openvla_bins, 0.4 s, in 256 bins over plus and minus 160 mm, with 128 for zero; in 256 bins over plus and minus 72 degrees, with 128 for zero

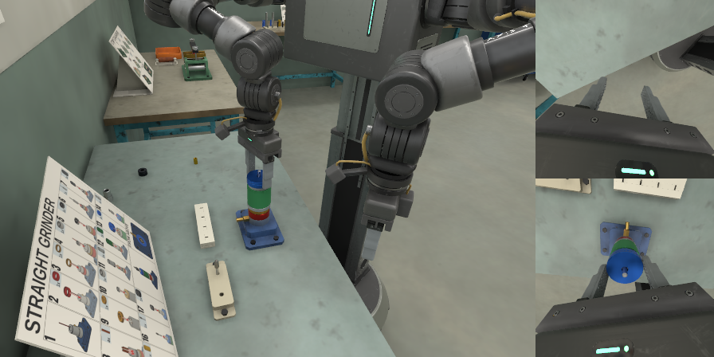R -22 -4 803, -2 83 55, -57 -46 67, 59. L 190 111 609, -2 83 55, 39 -50 77, 62. Base. Camera 607, 2 -83 -55

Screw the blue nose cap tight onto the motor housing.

128 128 128 126 204 178 114 128 128 128 128 128 128 143 128 128 128
